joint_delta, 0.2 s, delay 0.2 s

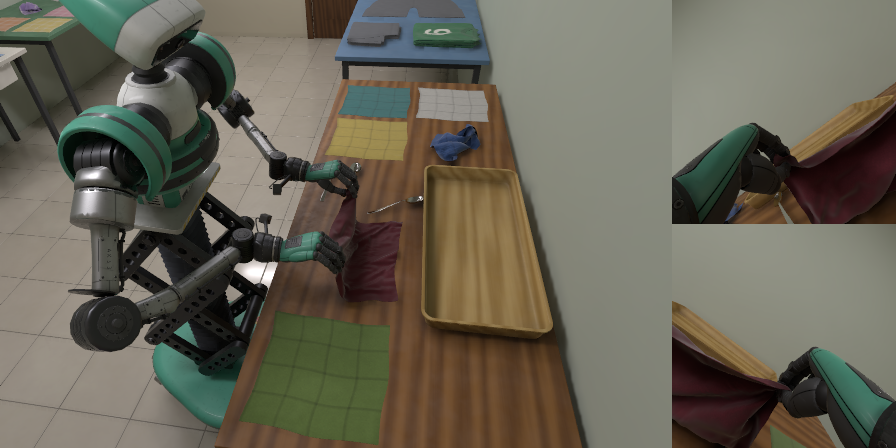R joints 15 56 -61 129 127 60 -85, 439 -127 909, 72 7 -69, 69 6 72, 0, tips 14 46 122, 20 55 125, 4 53 124, -13 50 122, -28 52 109. L joints -4 46 -41 129 125 49 -95, 437 130 908, 72 -6 -69, -69 6 -72, 0, tips 15 -48 121, 23 -58 125, 4 -55 124, -13 -52 122, -27 -54 109. Torso joints 294. Base. Camera 575 -858 1680, -14 74 -66, 99 15 -3

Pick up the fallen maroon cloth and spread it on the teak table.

R476514466506492515514500t504520490i499486494m500495497l500500500 L457517486509494512509500t503484492i498515494m500504498r500500500l500500500 B500500500
